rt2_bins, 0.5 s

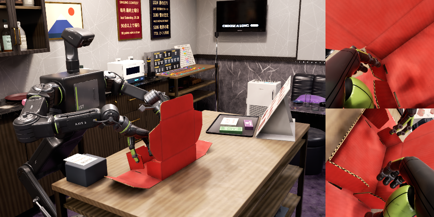R 553 -178 84, 36 -4 -93, 22 98 4, 60, tips 15 9 125, 21 84 125, 4 84 125, -13 85 122, -28 87 109. L 546 61 67, 9 1 -100, -99 12 -9, 96, tips 15 34 108, 21 -98 126, 3 -125 116, -12 -104 122, -28 -102 103. Base. Camera 1269 -1194 592, -51 82 -25, 85 52 -3

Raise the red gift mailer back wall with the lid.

0 121 96 130 139 143 63 95 128 128 128 128 128 128 128 128 128 128 128 128 128 128 128 129 128 128 128 128 128 1 128 128 128 128 128 128 128 128 128 128 128 128 128 128 128 128 128 128
